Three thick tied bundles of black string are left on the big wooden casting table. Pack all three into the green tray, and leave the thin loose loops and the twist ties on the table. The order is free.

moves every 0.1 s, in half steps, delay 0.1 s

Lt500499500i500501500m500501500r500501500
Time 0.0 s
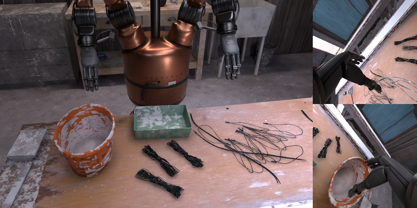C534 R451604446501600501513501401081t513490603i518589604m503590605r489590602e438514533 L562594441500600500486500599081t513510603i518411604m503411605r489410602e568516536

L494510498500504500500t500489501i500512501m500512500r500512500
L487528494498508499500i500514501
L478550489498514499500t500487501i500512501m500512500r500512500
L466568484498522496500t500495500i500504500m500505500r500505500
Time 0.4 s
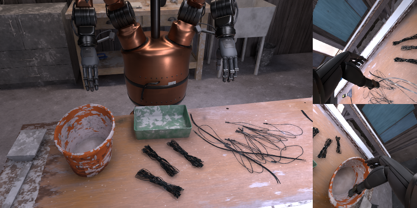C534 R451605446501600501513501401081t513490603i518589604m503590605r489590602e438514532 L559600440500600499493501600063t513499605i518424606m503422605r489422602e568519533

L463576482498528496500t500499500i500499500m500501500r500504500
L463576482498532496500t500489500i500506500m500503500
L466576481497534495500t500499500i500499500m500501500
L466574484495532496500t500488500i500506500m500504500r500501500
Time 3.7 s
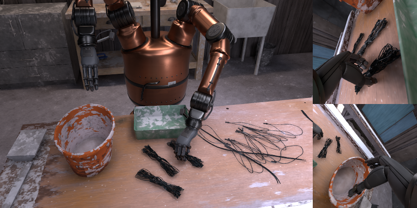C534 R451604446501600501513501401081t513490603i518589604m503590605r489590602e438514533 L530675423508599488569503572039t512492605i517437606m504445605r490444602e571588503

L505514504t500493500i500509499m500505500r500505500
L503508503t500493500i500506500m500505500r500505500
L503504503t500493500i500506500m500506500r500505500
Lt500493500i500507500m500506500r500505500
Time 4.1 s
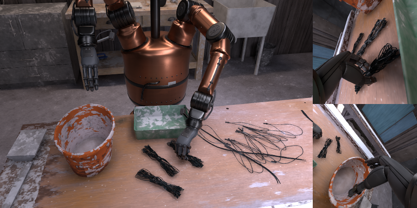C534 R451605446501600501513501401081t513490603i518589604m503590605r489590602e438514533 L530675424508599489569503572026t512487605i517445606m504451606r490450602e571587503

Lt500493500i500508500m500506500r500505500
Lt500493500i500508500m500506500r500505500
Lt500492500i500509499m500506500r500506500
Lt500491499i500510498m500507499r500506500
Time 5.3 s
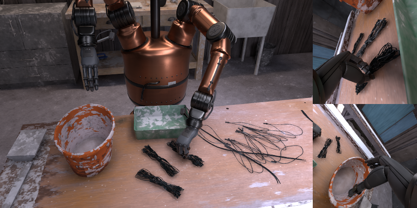C534 R451604446501600501513501401081t513490603i518589604m503590605r489590602e438514533 L530675424508599488569503572014t512481605i517455606m503456607r489461603e571587503

L502472501500498500500
L500444500500494500500i499515494
L499420502502488501500e500422503
L499406502502480501500t503473492e485402505
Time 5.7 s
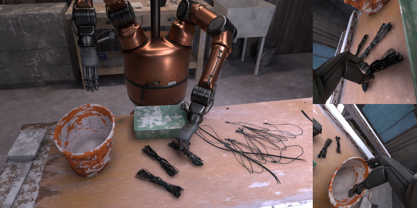C534 R451605446501600501513501401081t513490603i518589604m503590605r489590602e438514533 L531664424508599489566503575014t512482605i517455606m503455607r490461603e572576503

L494402510502474501500m501512495e455380509
L485408529503470503500t503472492i499515494e424364521
L478424550503468503500e396370532
L475448563503468503500t503471491i498516493e373392544
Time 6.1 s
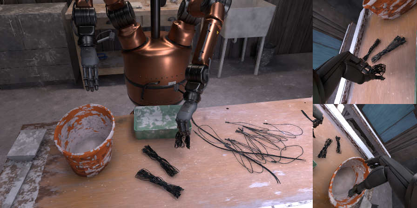C534 R451605446501600501513501401081t513490603i518589604m503590605r489590602e438514532 L528645430508599492548503588013t512483606i521457606m501457607r490461603e556548507

L473464572503468503500t502469491m503511495e362418550
L470478577503466503500
L470486585503464500500
L467494590503466500500
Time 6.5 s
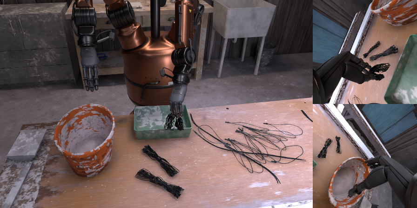C534 R451605446501600501513501401081t513490603i518589604m503590605r489590602e438514532 L521639446507600496524502597013t512482606i518456606m501457608r490461603e526534520

L465498593503466503500
L465502593503468503500i498516493
L467500588503472500500
L473500572503480500500
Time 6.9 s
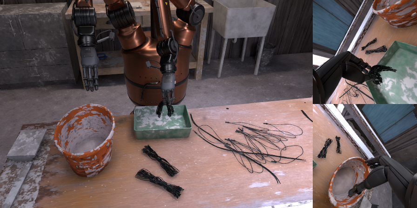C534 R451605446501600501513501401081t513490603i518589604m503590605r489590602e438514532 L513638466505600499500501600013t512482606i517456606m501457608r490461603e505531537

L481502550503488500500
L492502525501494498500
hold
L499500502
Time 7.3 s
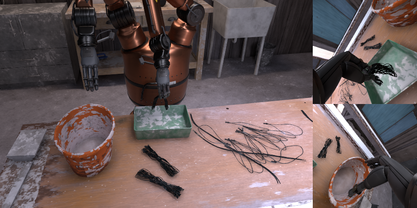C534 R451605446501600501513501401081t513490603i518589604m503590605r489590602e438514532 L510639473506600500494500600013t512482606i516456606m501457608r490461603e499531543

hold
hold
hold
hold
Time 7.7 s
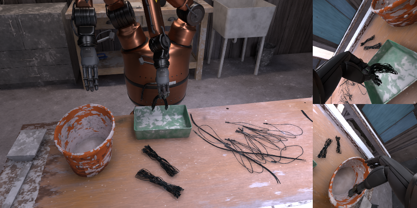C534 R451605446501600501513501401081t513490603i518589604m503590605r489590602e438514532 L510639473506600500494500600013t512482606i516456606m501457608r490461603e499531543

hold
hold
hold
hold
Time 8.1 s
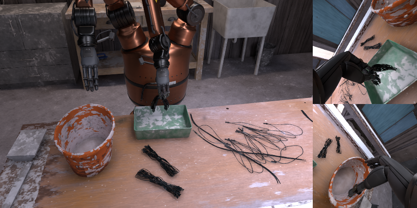C534 R451605446501600501513501401081t513490603i518589604m503590605r489590602e438514532 L510639473506600500494500600013t512482606i516456606m501457608r490461603e499531543

hold
L500522500
L498546499
L497566497500502500500
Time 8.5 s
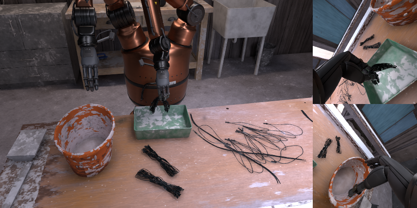C534 R451605446501600501513501401081t513490603i518589604m503590605r489590602e438514532 L510644473506600500494500600013t512482606i516456606m501457608r490461603e497535541

L497580497
L498586499
L497582500e471580478
L500566500e478566486
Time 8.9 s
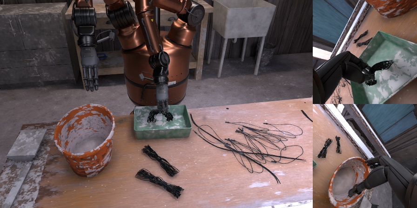C534 R451605446501600501513501401081t513490603i518589604m503590605r489590602e438514532 L510662472506600500495500600013t512482606i516456606m501457608r490461603e491551535

L500554500e485552490
L500544500e491544489
L502534501e492534493
L502518501e497516497
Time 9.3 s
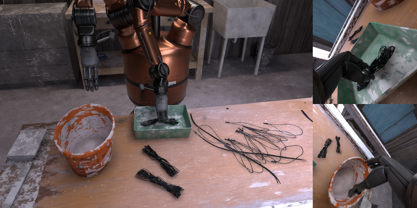C534 R451604446501600501513501401081t513490603i518589604m503590605r489590602e438514533 L510672472506600500495500600013t512482606i516456606m501457608r490461603e488561533

Le498508499
hold
L500502500
hold
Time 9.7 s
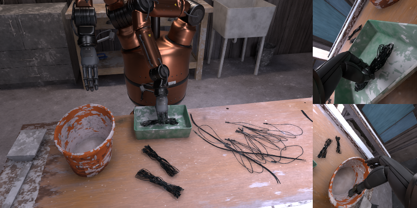C534 R451605446501600501513501401081t513490603i518589604m503590605r489590602e438514532 L510672472506600500495500600013t512482606i516456606m501457608r490461603e488561533

Lt502480495i501506498m502502497r499492501
Lt501498499i502484502m502485500r498479502
Lt501511499i501474500m501476499r498468500
Lt501515499i500475499m502476498r501476499
Li500481497m502485498r502488498
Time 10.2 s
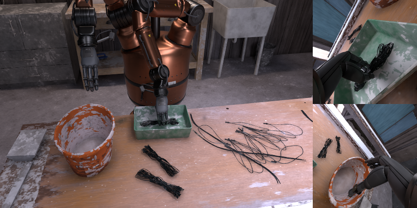C534 R451605446501600501513501401081t513490603i518589604m503590605r489590602e438514532 L510673472506600500495500600033t513485605i518439607m502440607r487437604e488562533

Lt500507499i500492498m501491498r502493499
hold
Lm500497500
hold
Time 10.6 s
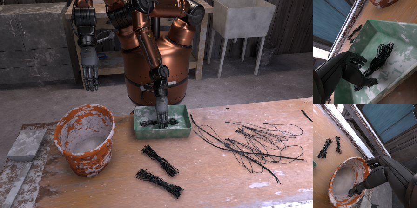C534 R451605446501600501513501401081t513490603i518589604m503590605r489590602e438514532 L510673472506600500495500600055t513495604i518427605m503427605r490427603e488562533

L500496500
L500482500
L498464499500502500500
L498442490498512499500
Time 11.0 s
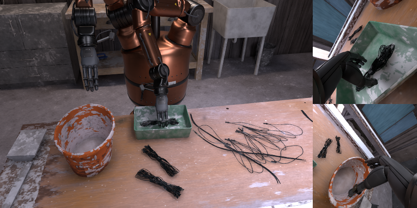C534 R451605446501600501513501401081t513490603i518589604m503590605r489590602e438514532 L509669472506600500496500600056t513495604i518427605m503426605r490427603e489558533

L497430479497522495500
L493440459497530492500
L488456440497532492500
L489478427497534492500
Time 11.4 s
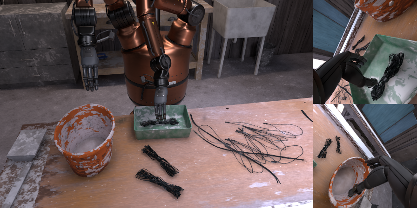C534 R451605446501600501513501401081t513490603i518589604m503590605r489590602e438514532 L508656463511599496516502599056t513495604i518427605m503426605r490427603e496547531

L490498426495534493500
L489508427495534493500
L486512430495534493500e543530450
L486514427495536493500e549534449
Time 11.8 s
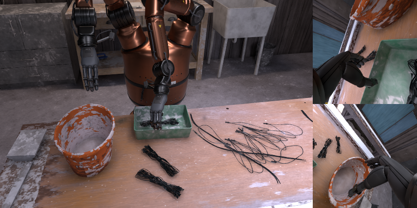C534 R451605446501600501513501401081t513490603i518589604m503590605r489590602e438514532 L506657447515598490542503591056t513495604i518427605m503426605r490427602e507551520

L486514425497534492500e564534447
L489514427495530493500
L488514431497528495500
L487512436497522495500
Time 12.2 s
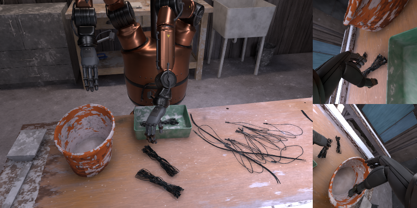C534 R451605446501600501513501401081t513490603i518589604m503590605r489590602e438514533 L503661431517597484562502578056t513495604i518427605m503426605r490427603e524560508

L491506440495514496500
L497502455
L502496476499502502500
hold
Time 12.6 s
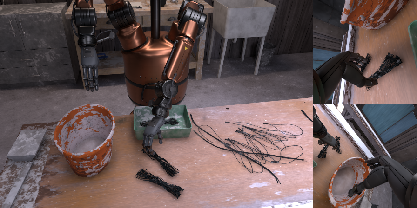C534 R451605446501600501513501401081t513490603i518589604m503590605r489590602e438514533 L503662421518596481567502574056t513495604i518427605m503426605r490427603e542572501

hold
hold
hold
L495518503t500493501i500506501m500505500r500504500
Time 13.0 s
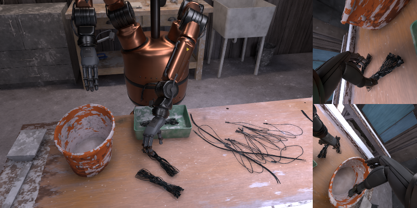C534 R451605446501600501513501401081t513490603i518589604m503590605r489590602e438514533 L502662421518597481567502574056t513495604i518427605m503426605r490427602e542572501

L491538508500498500500
L492550506500496500500t500494500i500506500m500505500r500504500
L496552502499496502500t500496500i500505500m500505500r500505500
L503544497t500497500i500505500m500505500r500505500
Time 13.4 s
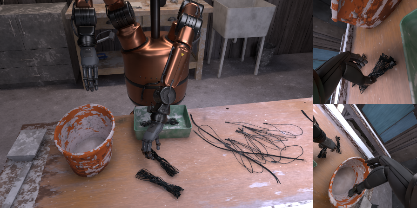C534 R451605446501600501513501401081t513490603i518589604m503590605r489590602e438514533 L501672422518597481566503575043t513488605i518434605m504432605r490431603e535578501

L503532497t500496500i500505500m500505500r500505500
L504518498t500496500i500505500m500505500r500505500
Li500506500m500505500r500506500
Lt501495500m500505500r500506500
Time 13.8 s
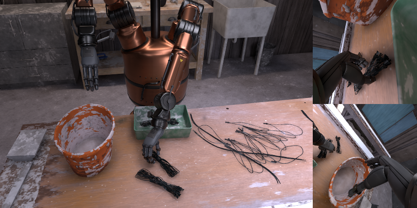C534 R451604446501600501513500401081t513490603i518589604m503590605r489590602e438514533 L501675422517597480566503575036t512487605i518438606m504439605r490438603e535582501

Li500507500m500505500r500506500
Lt501494500i500507500m500505500r500506500
Lt501494500i500508500m500505500r500506500
Lt501494500i500509499m500505500r500506500
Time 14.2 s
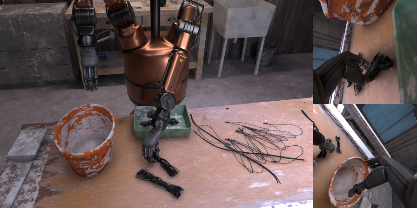C534 R451605446501600501513501401081t513490603i518589604m503590605r489590602e438514533 L501675421517597480566504575026t512481605i518441607m504445605r490445603e535582501

L505510504t500494500i500510499m500505500r500506500
L506508505t500494500i500511499m500505500r500506500
L506506505t500494500i500510499m500505500r500506499
Lt500494500i500510499m500506500r500506499
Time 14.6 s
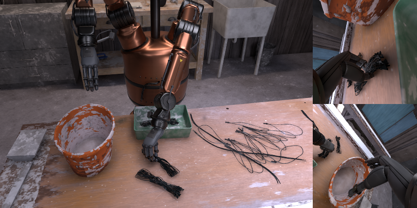C534 R451605446501600501513501401081t513490603i518589604m503590605r489590602e438514533 L501675421517597480566504575016t513477605i518447607m504449606r490453603e535582501

Lt500492499i500510499m500507499r500506500
Lt500496499i500511498m500502499
Lt500491498i500508498m500504498r500504500
Lt501482495i499511496m500507497r500503500
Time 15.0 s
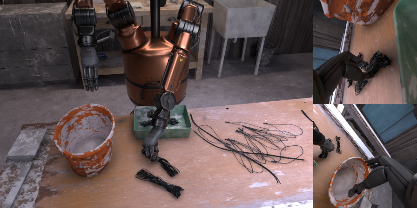C534 R451605446501600501513501401081t513490603i518589604m503590605r489590602e438514533 L501674421517596480566504575015t512478606i518452607m503450607r490458602e535582501

Lt502475492i498515494m500509496
Lt502472490i498517493m501510496
L502504504r500503498
L502492504
L502474504
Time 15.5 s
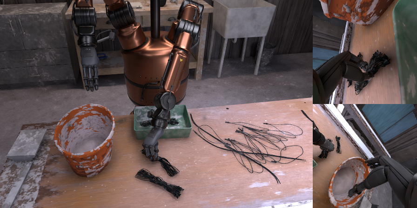C534 R451605446501600501513501401081t513490603i518589604m503590605r489590602e438514533 L501674421518596481566503575013t512476605i517451607m503450607r490461602e535581501

L502448507500496500500
L504426511500490503500
L504410514500480506500
L506402521500474506500
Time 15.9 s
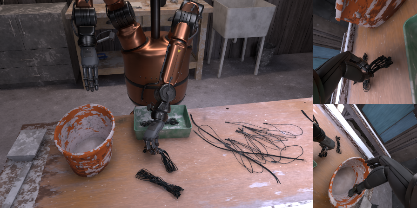C534 R451605446501600501513501401081t513490603i518589604m503590605r489590602e438514533 L502662423517597482561504579013t512476605i518451607m503450607r490462601e529564505

L509400529499470507500
L513408540501468508500
L519426558501466508500
L527446576501466508500
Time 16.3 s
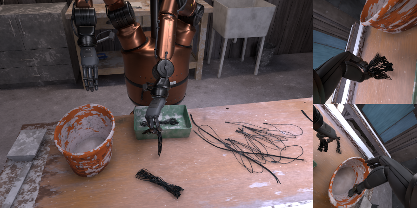C534 R451605446501600501513501401081t513490603i518589604m503590605r489590602e438514533 L504641430515598485541508591013t512476605i518451607m503450607r490463601e516545517

L529462589499466507500
L531478595500468506500
L534490595500470506500
L534498590500474506500
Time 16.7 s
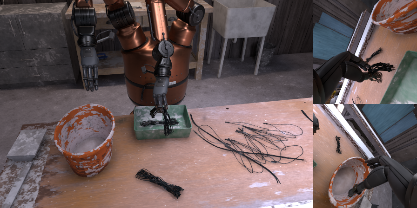C534 R451605446501600501513501401081t513490603i518589604m503590605r489590602e438514533 L510634450512599488517510598013t512476605i518451607m503450607r490463601e501536535

L525500572502482504500
L518502550500488503500
L509502523500494500500
hold
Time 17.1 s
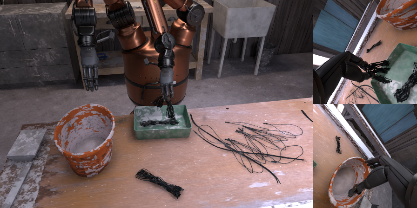C534 R451605446501600501513501401081t513490603i518589604m503590605r489590602e438514533 L515634464510599489504511599013t512476605i518451607m503450607r490463601e495535543

hold
hold
hold
hold
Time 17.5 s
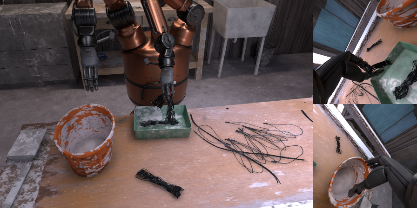C534 R451605446501600501513501401081t513490603i518589604m503590605r489590602e438514533 L515634464510599489504511599013t512476605i518451607m503450607r490463601e495535543

hold
hold
hold
hold
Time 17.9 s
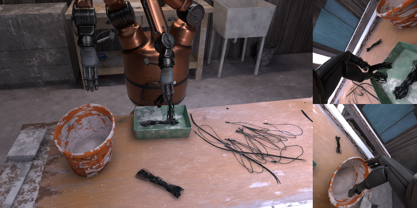C534 R451605446501600501513501401081t513490603i518589604m503590605r489590602e438514533 L515634464510599489504511599013t512476605i518451607m503450607r490463601e495535543

L500518503
L500540503
L499560504
L497574503500498500500e462574486
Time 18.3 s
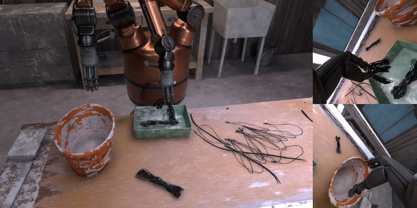C534 R451605446501600501513501401081t513490603i518589604m503590605r489590602e438514533 L515640464510599489504511599013t512476605i518451607m503450607r490463601e492542541

L493578502e462580489
L487578502e468580491
L480574502e474572496
L477568502e476568503
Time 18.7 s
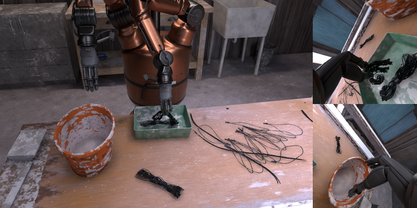C534 R451605446501600501513501401081t513490603i518589604m503590605r489590602e438514533 L513657465511599489503510599013t512476605i518451607m503450607r490463601e484559539

L477556502e483558501
L482542500e489544501
L486534501e490532505
L487528500e492528506
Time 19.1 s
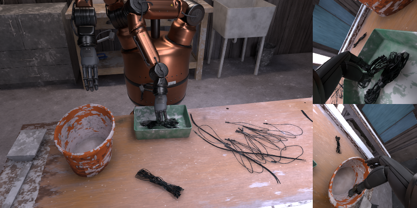C534 R451605446501600501513501401081t513490603i518589604m503590605r489590602e438514532 L508668464511599489503510599013t512476605i518451607m503450607r490463601e481570540

L492516501
hold
hold
hold
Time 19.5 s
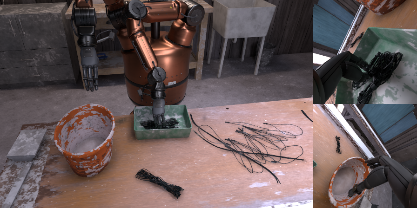C534 R451605446501600501513501401081t513490603i518589604m503590605r489590602e438515533 L507671464511599489503511599013t512476605i518451607m503450607r490463600e481572540

R512508486498502499500t500505501i500495501m500494500r500494500 Lt503474491i499517494r500499501
R522514474498504499500t500512501i500488501m500488500r500488500 Lt502483495i500507497m500503498r499491503
R520510480i500487501m500488500r500488500 Lt501502499i500490499m500489499r498481503e512488484
Rt500511500i500490500m500489500r500489500 Lt500515499i500481499m500484499r498471502e521474473
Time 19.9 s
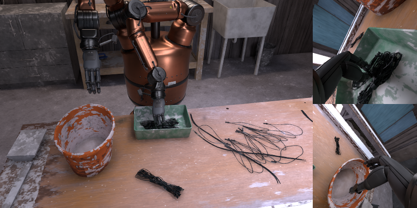C534 R454607442501600500511500401067t513499605i518578606m503579605r490579602e441516529 L507671464511599489503511599015t512475605i518448607m503447606r489458602e482571539

Rt500511501m500497500r500495500 Lt500519499i499479498m500480498r500473501e523470473
Rt500504500m500496500r500497500 L499500502502500501500m500486499e526476470
Rt501514499i500493500m500495500r500499500 Lt500507500i500493499r502490499e529472469
Rt500498500i500500499m500499500 Lm500498500r501495499e530476468
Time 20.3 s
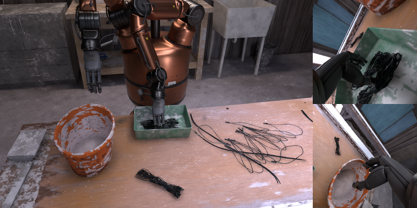C534 R454607442501600500511500401051t513509605i518572606m503573605r490574602e441516529 L507672465510599490503510599052t512493604i517428605m503428605r489430603e487565533

R501502498t500497500i500501500m500499500 L500498500e532476469
R520514477498506496500m500501500 L498484499e524474481
R544530451495512493500 L500470500e515466497
R558538436495514493500 L507450501e516452506
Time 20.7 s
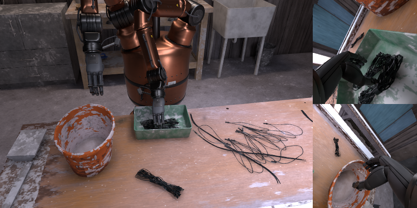C534 R459610437504600499507498400054t513507605i518573605m503573605r490574602e446518523 L507668464510599490503510599053t512493605i518428605m503428605r490428602e492558529

R560540433494516492500 L516434503502500501500e525434508
R557544433494518492500 L533426507503500503500e541424501
R558550436492520491500 L553426512503500503500
R555556439492520491500 L575442514503500503500
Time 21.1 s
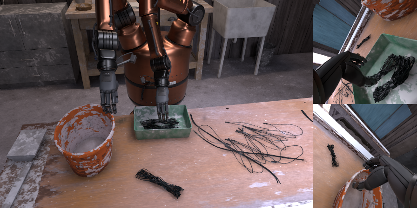C534 R472620422510599494493495400054t513506605i518573606m503573605r490574602e462527509 L514653466509599491503509600053t512493605i518428605m503428605r490427602e501542530

R552560442492518491500 L588460517505500504500
R548566447492518491500 L592472518505500504500
R544572451493518489500 L594476520505500504500
R542578454493518489500 L597478520505500504500
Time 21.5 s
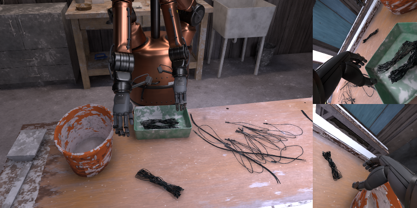C534 R483635410516598488478491403054t513506605i518573606m503573605r490574602e477543500 L533646471506600494502506600053t512493605i518428605m503428605r490427602e521531525

R536582457494518492500 L597480520505500504500
R534584463495516493500 L595480521505500504500e598472497
R532584469495512493500 L595478521505500504500e597474504
R522572477495508496500 L597478520505500504500e602476511
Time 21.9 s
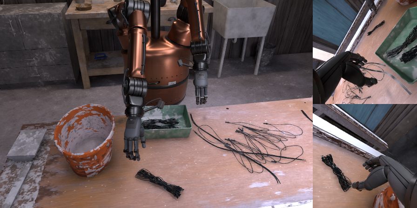C534 R491654402520596483466490406054t513506605i518573606m503573605r490574602e487565494 L554642475503600497503503600053t512493605i518428605m503428605r490427602e543525524

R514552483 L597478520505500504500
R508530491498502499500 L594480520
L589480519503500503500
L574484516
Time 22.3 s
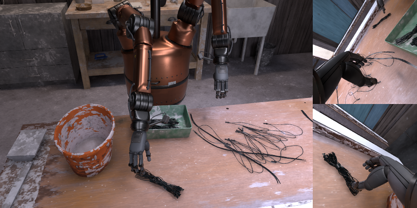C534 R493661399521596481464489407054t513506605i518573606m503573605r490574602e489574493 L575637480500600500503500600053t512493605i518428605m503428605r490427602e565520530

L555486513
L530492508
L510496503
hold
